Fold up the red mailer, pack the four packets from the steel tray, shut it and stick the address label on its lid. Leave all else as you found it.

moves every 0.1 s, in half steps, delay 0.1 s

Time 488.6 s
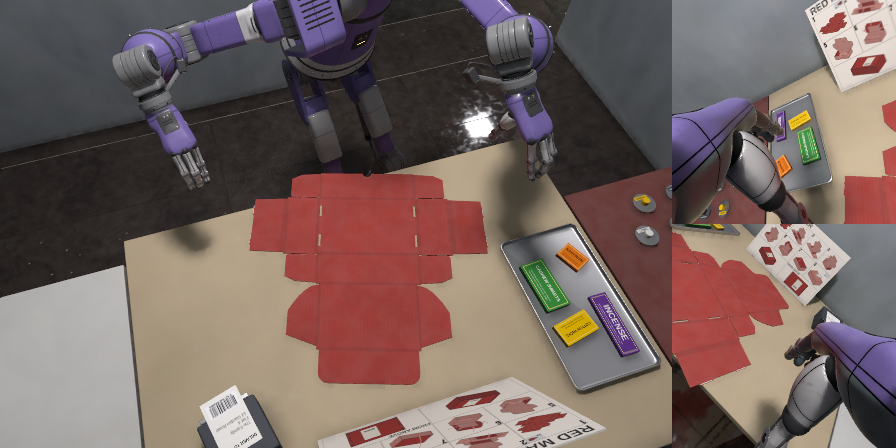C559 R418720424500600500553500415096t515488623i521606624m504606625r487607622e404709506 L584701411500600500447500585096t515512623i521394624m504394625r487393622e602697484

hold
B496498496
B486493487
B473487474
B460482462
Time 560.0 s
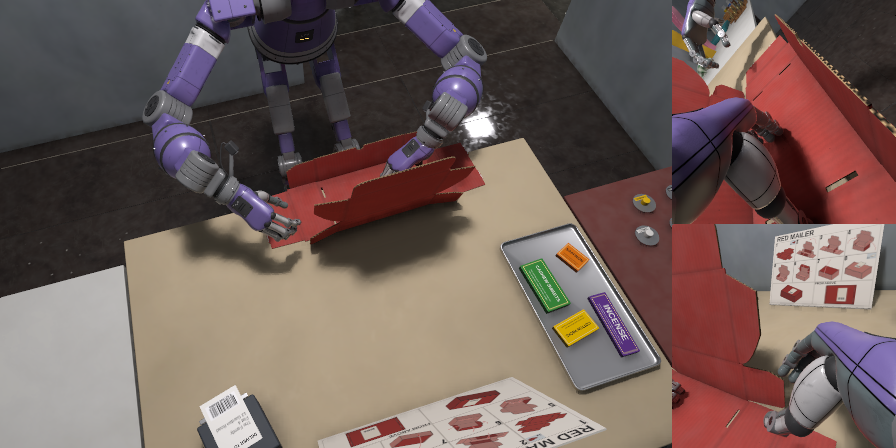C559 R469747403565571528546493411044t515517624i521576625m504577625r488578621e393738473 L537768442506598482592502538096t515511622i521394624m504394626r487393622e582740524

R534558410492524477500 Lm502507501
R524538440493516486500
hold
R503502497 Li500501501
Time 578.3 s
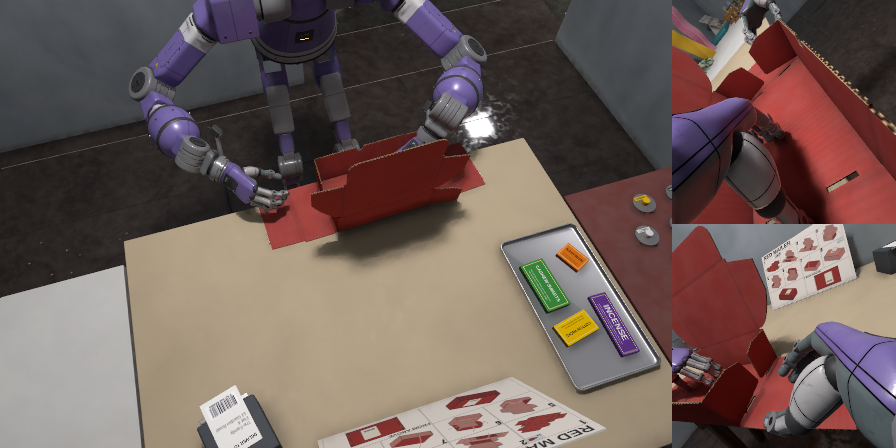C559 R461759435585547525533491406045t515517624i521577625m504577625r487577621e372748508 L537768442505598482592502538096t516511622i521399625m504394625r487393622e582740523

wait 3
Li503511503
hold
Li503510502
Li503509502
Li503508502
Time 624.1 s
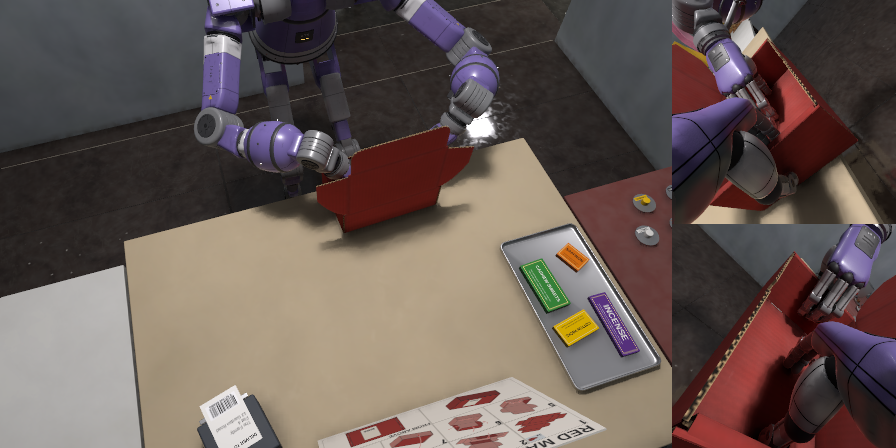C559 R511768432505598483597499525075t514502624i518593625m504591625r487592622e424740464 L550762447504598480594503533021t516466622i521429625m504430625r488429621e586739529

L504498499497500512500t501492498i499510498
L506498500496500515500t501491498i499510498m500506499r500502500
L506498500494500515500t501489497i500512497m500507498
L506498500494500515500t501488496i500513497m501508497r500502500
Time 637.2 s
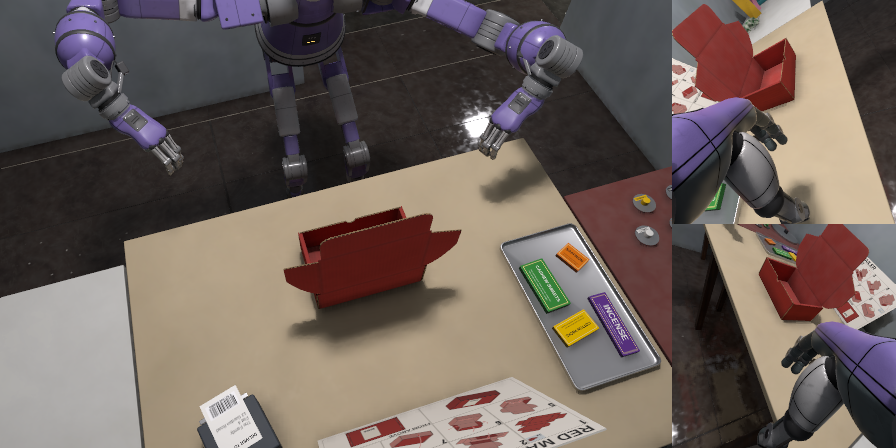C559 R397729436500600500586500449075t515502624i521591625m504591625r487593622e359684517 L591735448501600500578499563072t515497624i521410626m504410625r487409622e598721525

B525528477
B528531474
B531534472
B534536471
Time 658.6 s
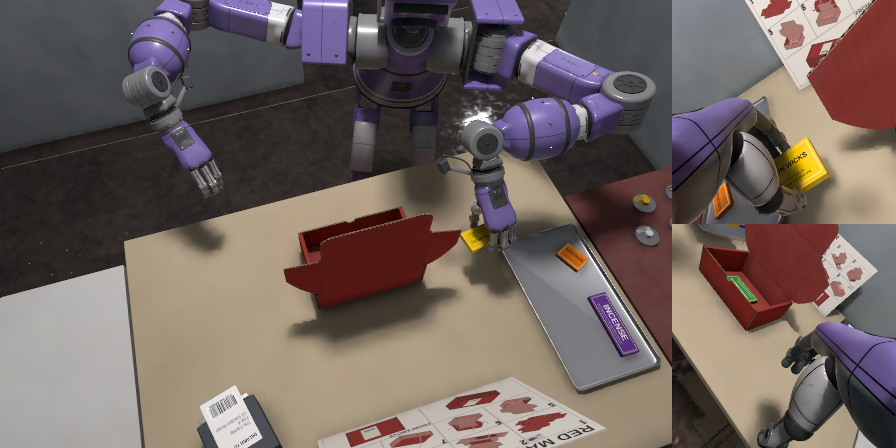C559 R423729422500600500565500424075t515502624i521591625m504591625r487593622e415684510 L572741389501600498461502592044t515486624i521427626m504427625r487427622e637687431

L390488566500508500500
L380490543502508500500e378458448
L372494511502508500500e369456457
L374494483500506500500e374470469
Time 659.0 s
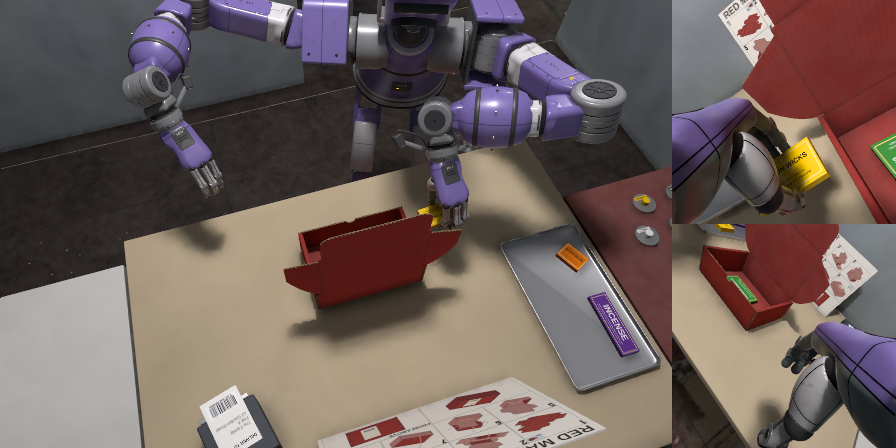C559 R423729422500600500565500424075t515502624i521591625m504591625r487593622e415684510 L549739401501600497466503594044t515486624i521427626m504427625r487427622e617681420

L377496460500506500500
L380500450498506500500
L390518451498506502500t500481497i499511498m500504499r501503499
L405538456498506502500
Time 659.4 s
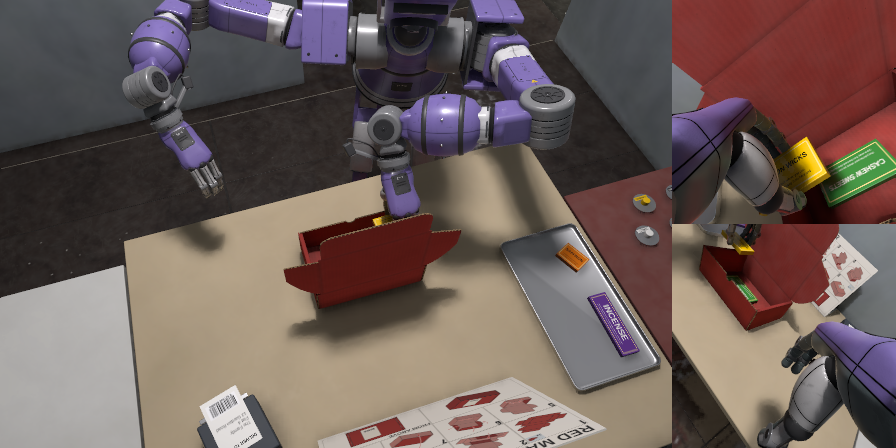C559 R423729422500600500565500424075t515502624i521591625m504591625r487593622e415684510 L524739393502600497470503595044t515486624i521427626m504427625r487427622e592678414

L443564472
L474582487
L495588494
L500580498
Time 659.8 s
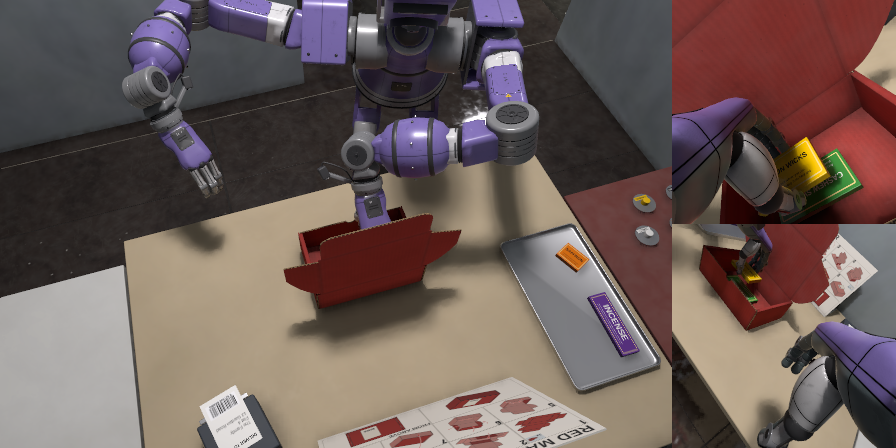C559 R423729422500600500565500424075t515502624i521591625m504591625r487593622e415684510 L513752388502600497472503596044t515486624i521427626m504426625r488427621e579687412

L500562500
L500546500
L502522500
L502508500
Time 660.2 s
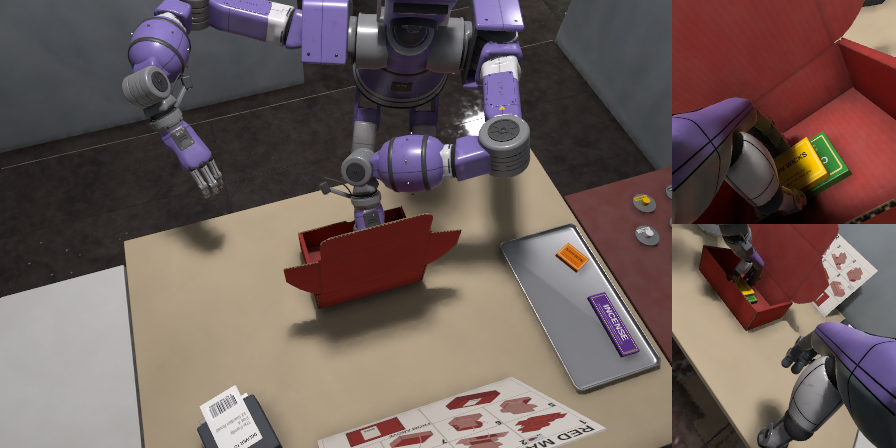C559 R423729422500600500565500424075t515502624i521591625m504591625r487593622e415684510 L513764388501600497472504596044t515486624i521427626m504426625r488427621e578695411

hold
hold
Lt500491499i500506499m500502500r500501500
Lt501500500i500500501m500501500r500501500
Lt500501500i500499500m500499500r500499500
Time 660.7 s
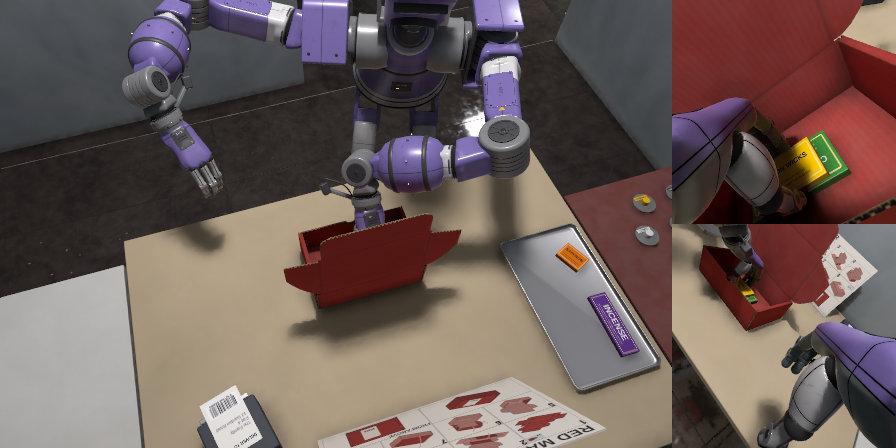C559 R423729422500600500565500424075t515502624i521591625m504591625r487593622e415684510 L513764388501600497472503596045t515487624i521426626m504426625r488427621e578696411

Lt500501500i500499500m500498500r500498500
Lt500501500i500498499m500497500r500497500
Lt500502500i500497500m500497500r500497500
Lt499508500i500489500m500489500r500490500
Lt499507500i500489500m500486500r500489500
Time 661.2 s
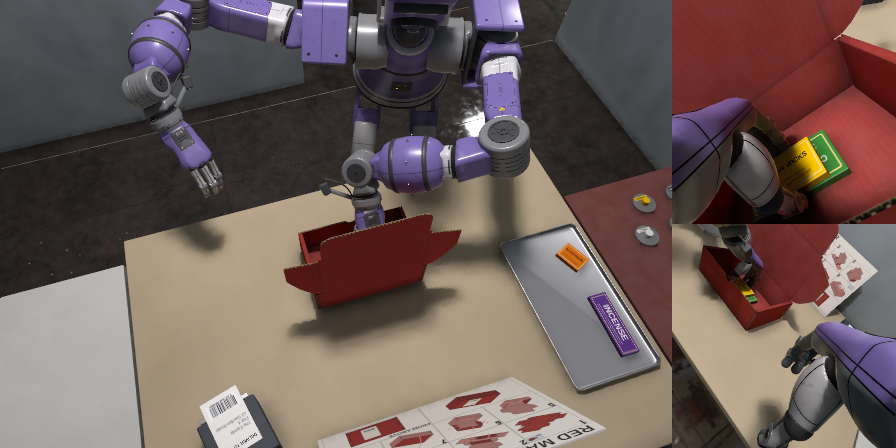C559 R423729422500600500565500424075t515502624i521591625m504591625r487593622e415684510 L513764388501600497472504596051t516489624i521424626m504423625r488424621e578696411

Lt500503500m500491500
Lt500499500m500498500
hold
hold
hold
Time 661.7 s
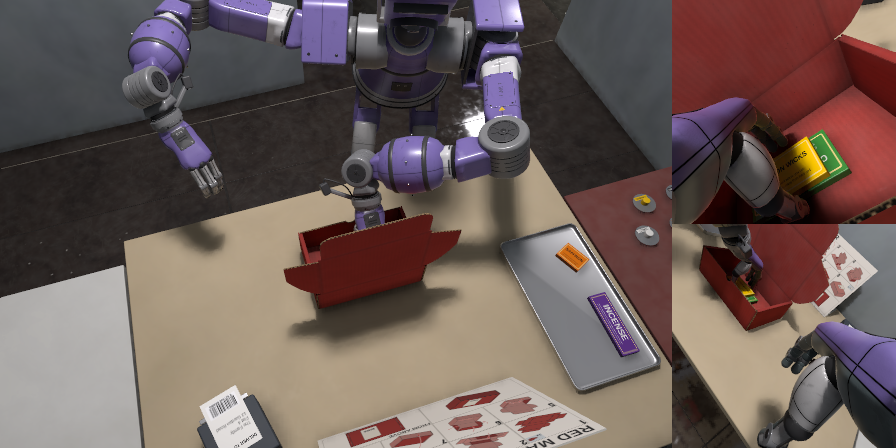C559 R423729422500600500565500424075t515502624i521591625m504591625r487593622e415684510 L513764388501600497472504596066t515494624i521413626m504413625r488413621e578696411

hold
L500486500
L500460500e504474502
L498430502e506452503
Re500498500 L499406510
L514396517501502494500i500499500r500502500
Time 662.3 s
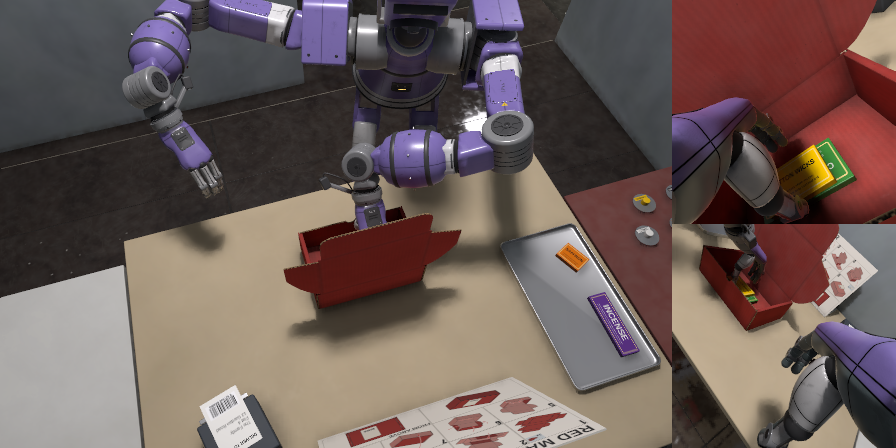C559 R423729422500600500565500424075t515502624i521591625m504591625r487593622e415685510 L513757388501600496472504596066t515494624i521413626m504413625r488413621e579691411

L540404522503504486500t500495500i500501500m500502500
L576432530504506477500t500498500i500501500
L604460533503508470500t500498500i500500499m500501500e562448516
L622480536504510465500t500492500i500504500m500503500e567442523
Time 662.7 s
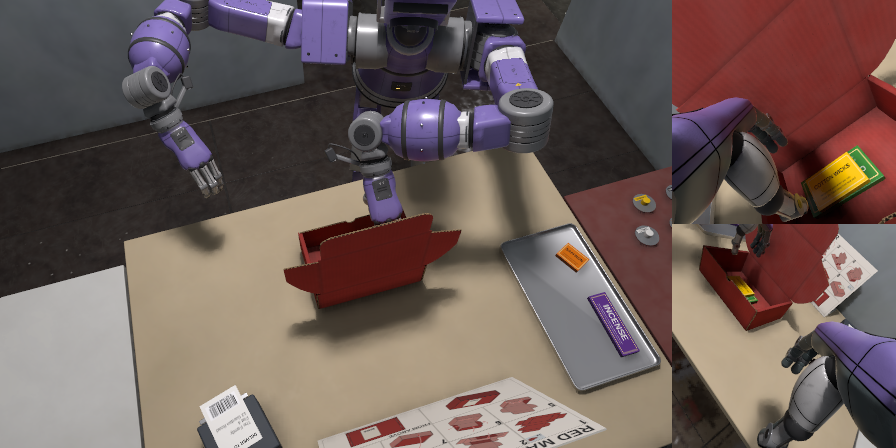C559 R423729422500600500565500424075t515502624i521591625m504591625r487593622e415684510 L521738392509600497475505597062t515491625i521413626m504414625r488415621e585679413

L628488533504510463500t499500500i500502500m500501500e571452525
L629490525504514465500t500495499i500503500m500503499e581470526
L632494510503520468500t500504500i501500500m499500500
L632498490501530474500i501500500
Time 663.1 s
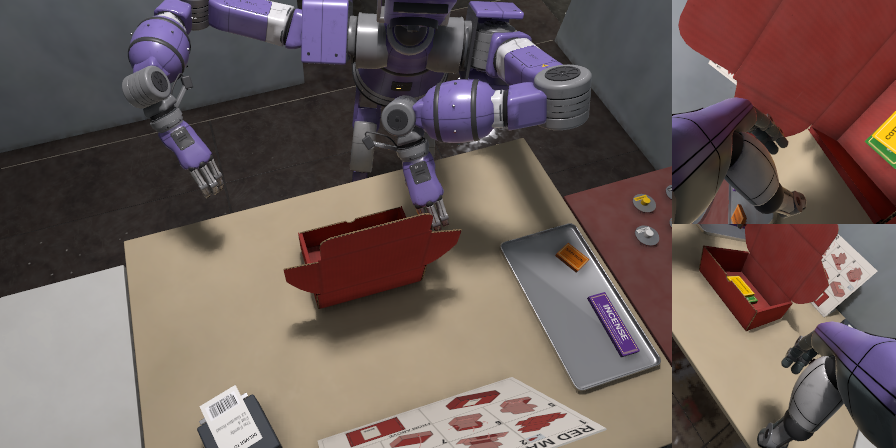C559 R423729422500600500565500424075t515502624i521591625m504591625r487593622e415684510 L547734399532595497484508598057t515488624i521416625m504416625r488415621e600669418

L627502469502540484500i500499500m500499500
L620504451503546492500
L612506440502550496500e661578594
L608506435500552498500e640592606
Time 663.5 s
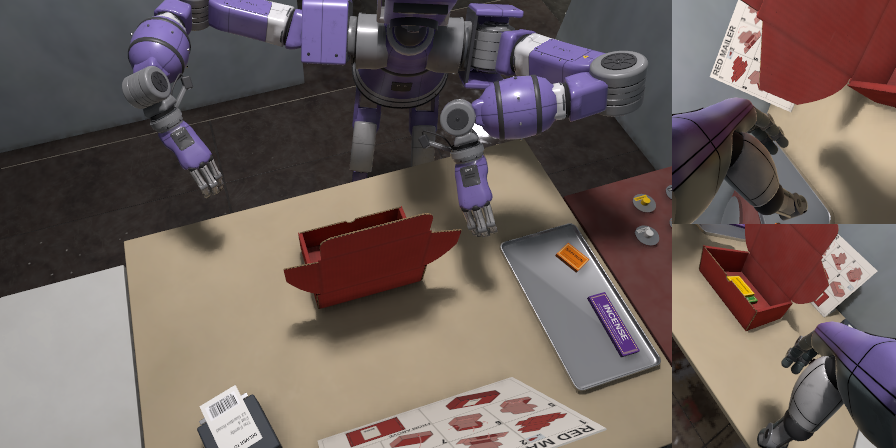C559 R423729422500600500565500424075t515502624i521591625m504591625r487593622e415684510 L575734393542590488512507599060t515491625i521416625m504416625r488415621e631673430

L612508432500552498500
L611506430500552498500
L609508430500552500500
L607508431500552500500
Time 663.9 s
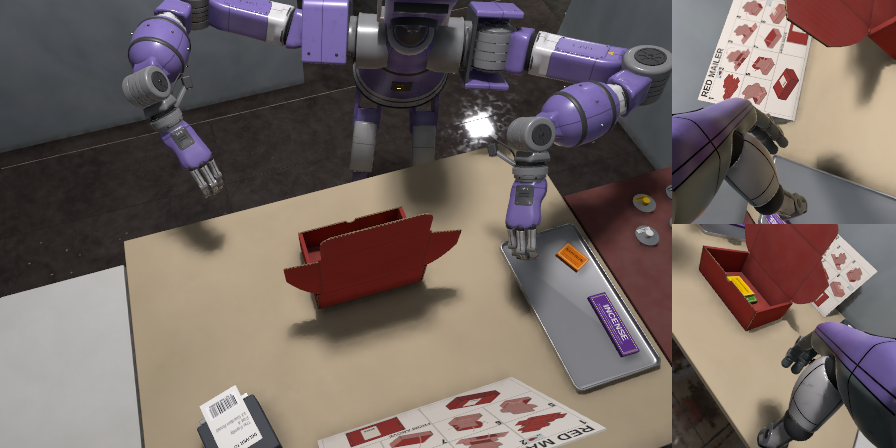C559 R423729422500600500565500424075t515502624i521591625m504591625r487593622e415684510 L597735379537589474548506588060t515491625i521415625m504416625r488415621e655690453

L606506433500550500500
L604504435500550500500
L598504438500548500500
L596506438500546500500
